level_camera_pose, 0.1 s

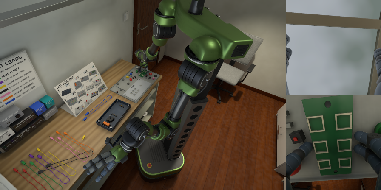R 84 1163 1472, 0 100 0, -86 0 51, 65, tips 0 -42 145, 12 40 147, -12 40 146. L -138 679 227, -73 12 -67, 9 99 8, 126, tips 0 75 145, 12 -74 147, -12 -74 147. Base. Camera 1184, 5 72 70, 100 -7 0
R521791618500600500414500551065t500500500i500500500m500500500 L465670307427512433509599508126t500500500i500500500m500500500 B500500500

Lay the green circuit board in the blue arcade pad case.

R521791618500600500414500551064t500502500i500498500m500498500
